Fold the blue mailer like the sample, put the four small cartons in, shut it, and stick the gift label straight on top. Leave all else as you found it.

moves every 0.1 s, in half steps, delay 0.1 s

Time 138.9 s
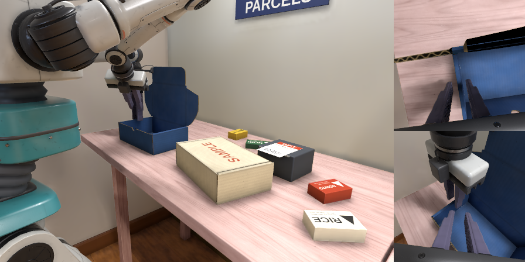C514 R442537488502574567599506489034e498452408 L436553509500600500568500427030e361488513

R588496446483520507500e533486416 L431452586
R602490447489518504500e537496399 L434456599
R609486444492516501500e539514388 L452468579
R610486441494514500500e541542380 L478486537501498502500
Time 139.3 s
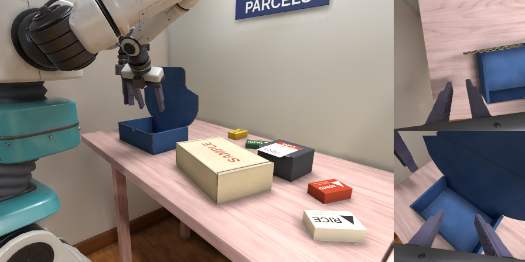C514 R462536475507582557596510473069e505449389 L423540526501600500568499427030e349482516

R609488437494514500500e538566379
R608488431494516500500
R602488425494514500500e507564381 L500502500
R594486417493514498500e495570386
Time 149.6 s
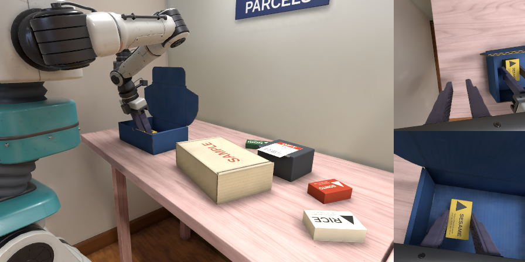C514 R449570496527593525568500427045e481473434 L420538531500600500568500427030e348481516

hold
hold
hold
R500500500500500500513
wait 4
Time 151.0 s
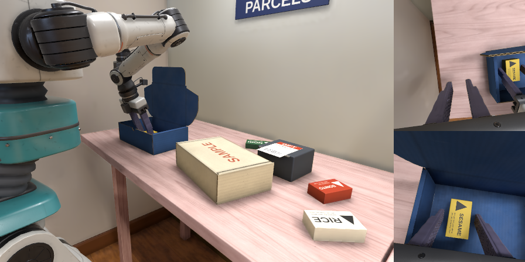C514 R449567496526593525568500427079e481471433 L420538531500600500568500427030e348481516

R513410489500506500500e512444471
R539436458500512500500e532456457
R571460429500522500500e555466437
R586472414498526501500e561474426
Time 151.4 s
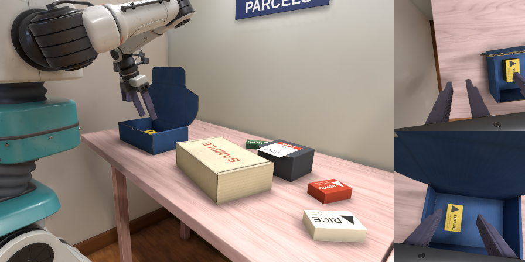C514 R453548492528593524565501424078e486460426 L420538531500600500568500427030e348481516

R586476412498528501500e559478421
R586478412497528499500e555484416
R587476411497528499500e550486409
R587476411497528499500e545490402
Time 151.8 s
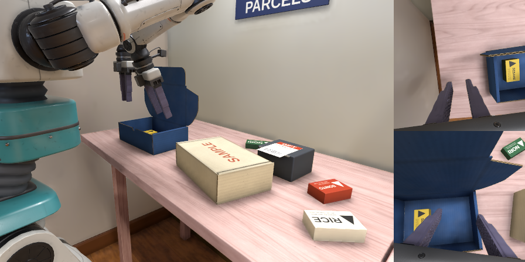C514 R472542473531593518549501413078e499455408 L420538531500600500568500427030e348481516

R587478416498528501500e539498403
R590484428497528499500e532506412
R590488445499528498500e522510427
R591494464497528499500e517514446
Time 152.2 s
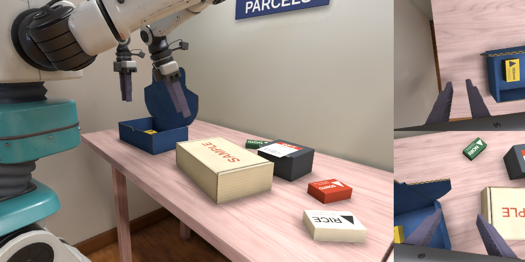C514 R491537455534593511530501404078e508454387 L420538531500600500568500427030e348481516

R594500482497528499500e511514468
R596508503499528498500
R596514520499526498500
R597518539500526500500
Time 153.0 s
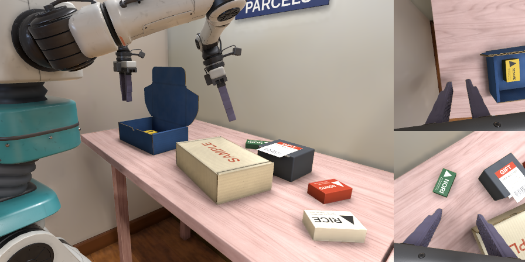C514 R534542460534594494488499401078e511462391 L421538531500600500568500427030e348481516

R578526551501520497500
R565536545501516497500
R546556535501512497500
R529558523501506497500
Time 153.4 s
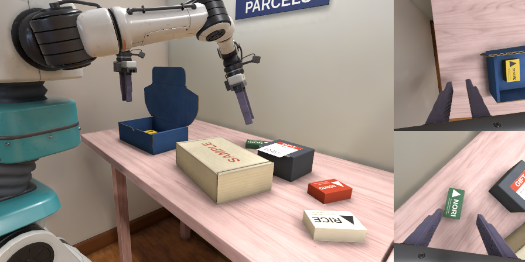C514 R551548471533594488471498404078e505472409 L420538531500600500568500427030e348481516

R511532513
hold
R498500501502500499500
hold
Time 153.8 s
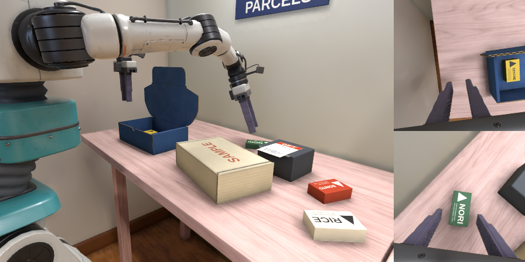C514 R555556474534593488469499405078e502479415 L420538531500600500568500427030e348481516

R504512499
R513532495502500499500
R518546491
R518548491
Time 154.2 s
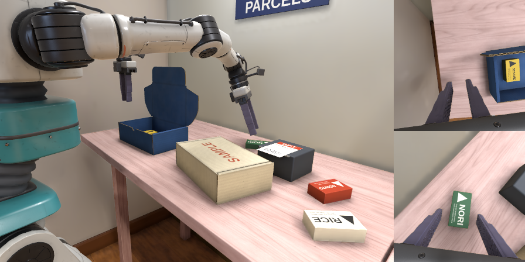C514 R556559474534593489468500405078e503481414 L420538531500600500568500427030e348481516

R515542494
R514540497
R512532497
R506516498
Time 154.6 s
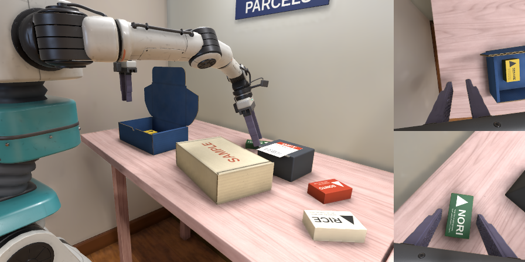C514 R560569472534593489468500405078e502488416 L420538531500600500568500427030e348481516

hold
hold
hold
R500500500502500499497
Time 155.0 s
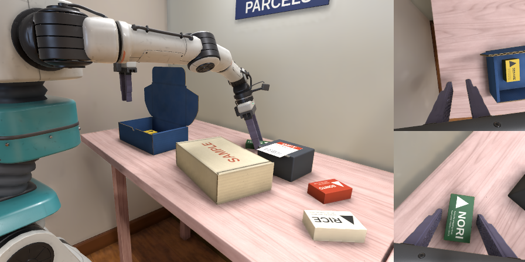C514 R560571472534593489468500405078e502489416 L420538531500600500568500427030e348481516

R500500500502500499496
hold
hold
hold
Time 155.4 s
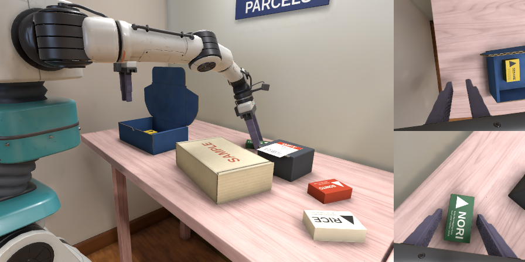C514 R560571472534593490468501405077e503489415 L420538531500600500568500427030e348481516

R500500500500500500497
hold
R500500500500500500497
hold
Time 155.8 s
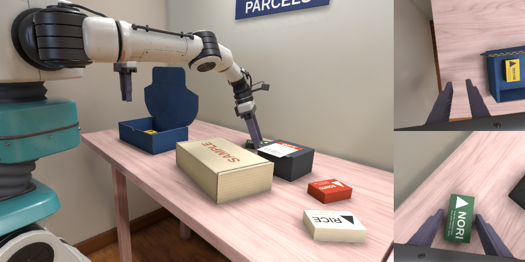C514 R560571472534593490468501405071e503489415 L420538531500600500568500427030e348481516

R500500500500500500497
hold
R500500500500500500497
hold
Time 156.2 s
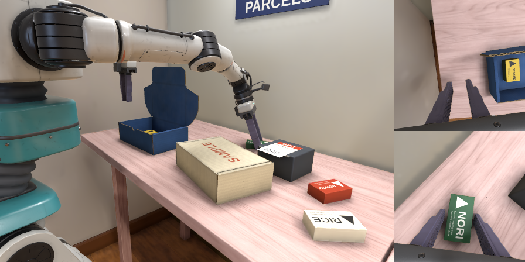C514 R560571472534593490468501405065e503489415 L420538531500600500568500427030e348481516

R500500500500500500497
hold
R500500500500500500497
hold
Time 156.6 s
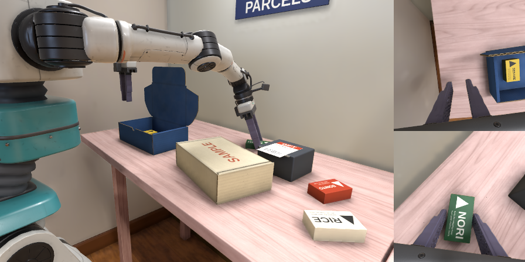C514 R560571472534593490468501405059e503489415 L420538531500600500568500427030e348481516

R500500500500500500497
hold
R500500500500500500497
hold
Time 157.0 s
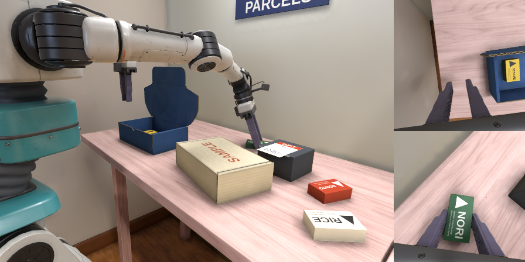C514 R560571472534593490468501405053e503489415 L420538531500600500568500427030e348481516

hold
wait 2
R500456500e501468497 Le502500499
R498412501e508442488
R492398497500498500500e512436480
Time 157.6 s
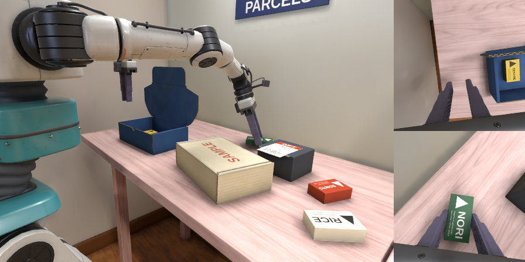C514 R561564472534593490468501405051e503486415 L421538531500600500568500427030e348481516

R482410488498496501500
R465428477498490501500
R443448465500484500500
R424464455500480500500
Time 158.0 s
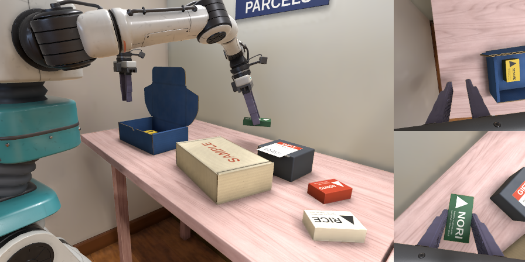C514 R554547468535593491474501403051e507472406 L420538531500600500568500427030e348481516

R410474447498476501500e520458415
R402480444498474501500e514464415
R397480440499472503500e509472419
R394478439499472503500
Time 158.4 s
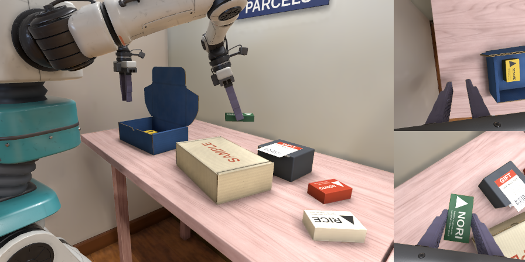C514 R534540457537593498493501400051e511462387 L420538531500600500568500427030e348481516

R394478439498472501500
R395482447499472503500
R397486457497472503500e497488467
R402492475496472501500e495482493
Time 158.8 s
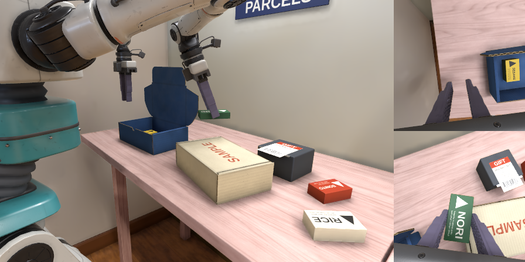C514 R511536444536593507515502401051e512459371 L420538531500600500568500427030e348482516

R405496495498472501500e493482516
R410504517499470503500e490482540
R415512536499470503500e485480564
R422520559498472501500
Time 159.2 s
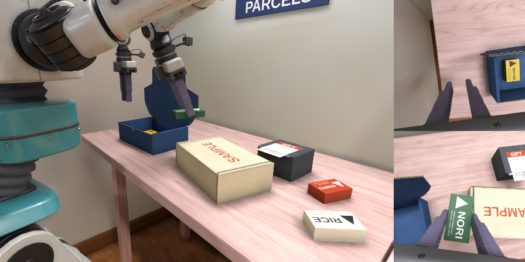C514 R491535445534593514537501407051e511455374 L420538531500600500568500427030e348481516

R428526578498472501500
R431530592501472502500
R432532600501470502500e465510600
R438538598501472502500e460516595
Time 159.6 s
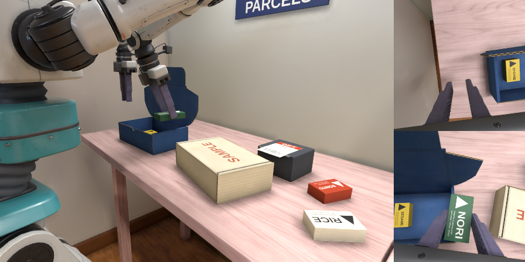C514 R475541462530593520556500417051e505454395 L420538531500600500568500427030e348481516

R447544588503476501500e465526581
R464558562503484501500e475534562
R483574528
R497582508
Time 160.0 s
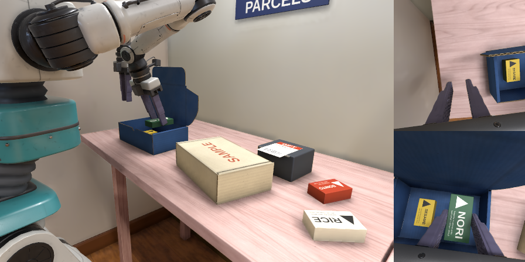C514 R465553478527593524567499426051e497459414 L420538531500600500568500427030e348481516

R501582502503498501500
R503568501
R502548499e496524512
R500524500500500500500
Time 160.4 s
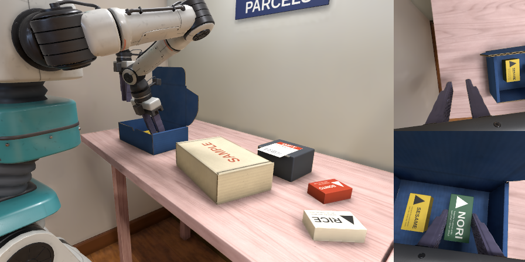C514 R465569479526593525568500427051e497469419 L421538531500600500568500427030e348481516

R500508500
hold
hold
R500500500
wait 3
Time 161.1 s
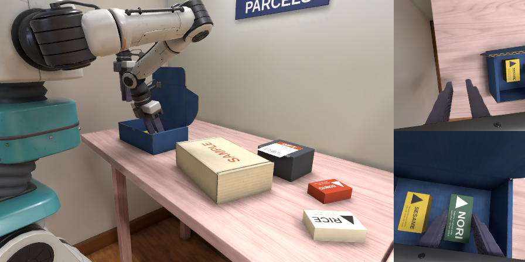C514 R465571479526593525568500427051e497470420 L420538531500600500568500427030e348481516

R500500500500500500513
hold
hold
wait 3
R501456502500500500513
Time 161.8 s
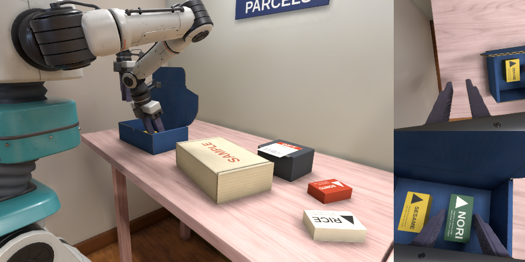C514 R464571479526593525568500427064e497470420 L420538531500600500568500427030e348481516

R503410501
R506398493e508440465
R517412484498502501500e513448456
R552448458497506503500e535472430
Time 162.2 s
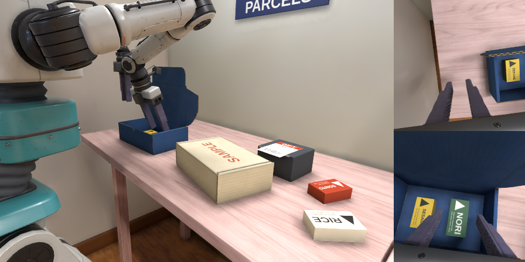C514 R465555478526593525568500427077e498461415 L420538531500600500568500427030e348481516

R585484432495510509500e555496401
R599498418495512509500e557510385
R600500415495510509500e548516378
R599500418494510507500
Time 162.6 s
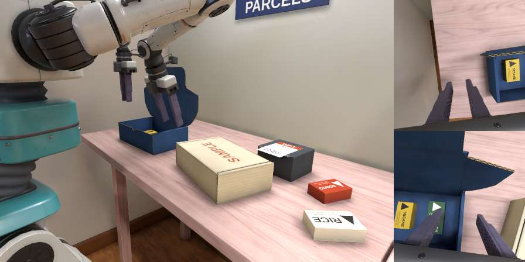C514 R481548465523595521563502423077e508459395 L421538531500600500568500427030e348481516

R600500417494512507500
R600500417494512507500
R600500417494512507500
R600500417494512507500
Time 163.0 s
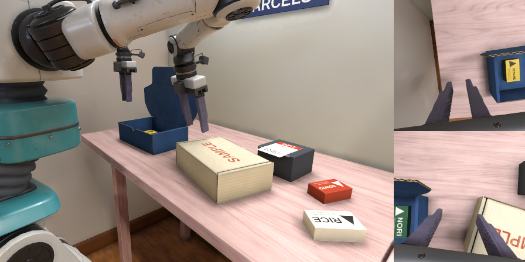C514 R503548447519597516557503418077e514466367 L420538531500600500568500427030e348481516

R600500417494512507500
R601500419494510507500
R601498419494510507500
R600498417494512507500
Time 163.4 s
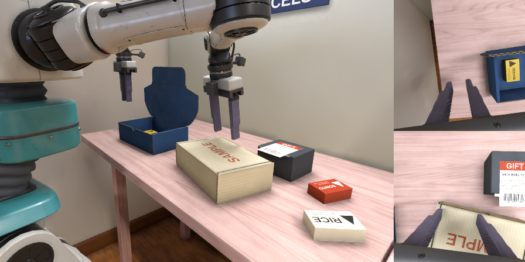C514 R525548428513598511550503413077e513475346 L420538531500600500568500427030e348481516

R600500417493512505500
R599500420493510505500
R599498420494510507500
R601498419494512507500
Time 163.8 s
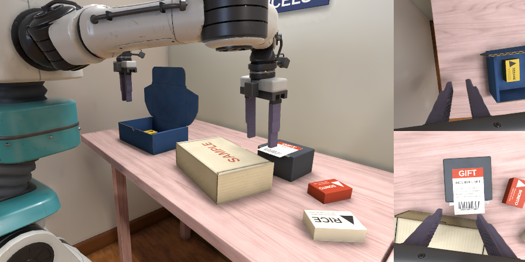C514 R547548410508599507543503410077e510480338 L420538531500600500568500427030e348481516

R601498419493512505500e507488519
R600500421493510505500
R596504427493510505500
R573530445494508502500
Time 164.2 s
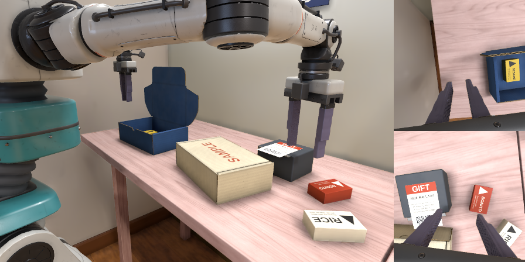C514 R569548392502600503535502406077e511479341 L420538531500600500568500427030e348481516

R547550466496504500500
R524538484497502499500
hold
hold
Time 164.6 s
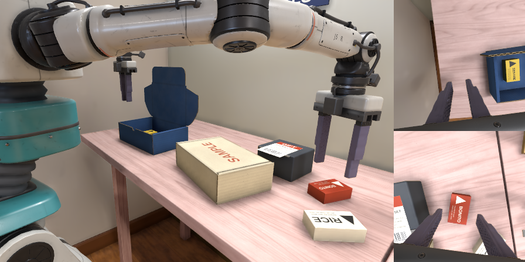C514 R580556383499600500531500405077e514480349 L421538531500600500568500427030e348481516

hold
hold
hold
R500528500
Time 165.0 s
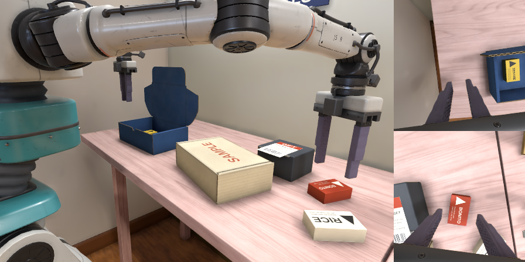C514 R580556383500600500531500405077e514480349 L420538531500600500568500427030e348481516

R498554501
R498558501
R500548500
R500544500
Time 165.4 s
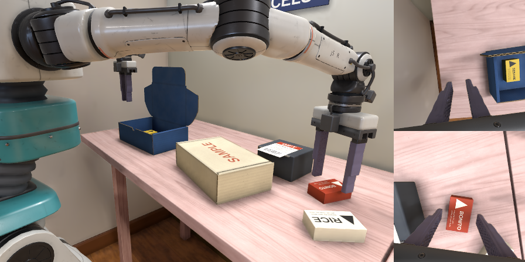C514 R580566383500600500531500405077e514482350 L421538531500600500568500427030e348481516

R500540500
R500524500
R500508500
hold
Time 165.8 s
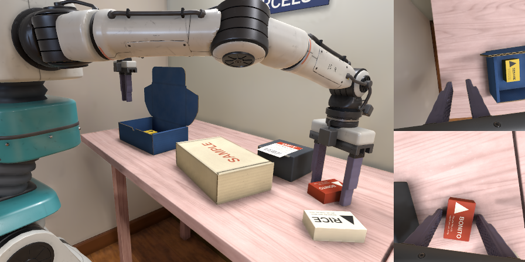C514 R580573383500600500531500405077e515485352 L421538531500600500568500427030e348481516

hold
R500500500500500500497
hold
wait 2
R500500500500500500497
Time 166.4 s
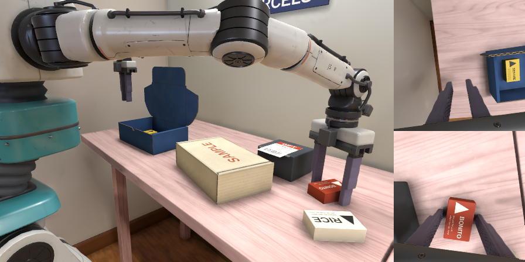C514 R580573383500600500531500405074e515485351 L420538531500600500568500427030e348481516

hold
R500500500500500500497
hold
R500500500500500500497
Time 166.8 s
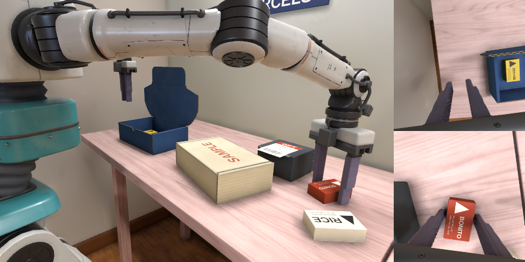C514 R580573383500600500531500405068e515485351 L420538531500600500568500427030e348481516

hold
R500500500500500500497
hold
R500500500500500500497
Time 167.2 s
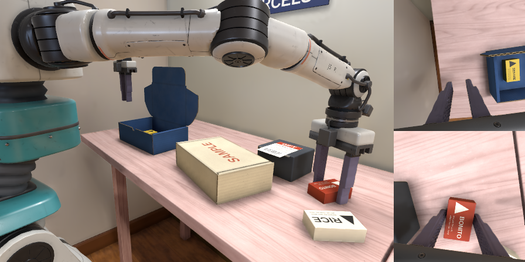C514 R580573383500600500531500405062e515485351 L420538531500600500568500427030e348481516

hold
R500500500500500500497
hold
R500500500500500500497
